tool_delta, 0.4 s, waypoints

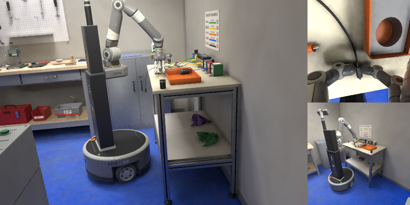R 25 409 2080, -1 99 -15, -5 -15 -99, 10, tips 0 -19 157, 30 121 160, 0 14 160, -30 125 157. Base. Camera 1274, -2 30 95, 100 8 0

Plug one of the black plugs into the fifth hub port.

R499500502500500500490t500518490i500489508m500473482r500487510 B500500500
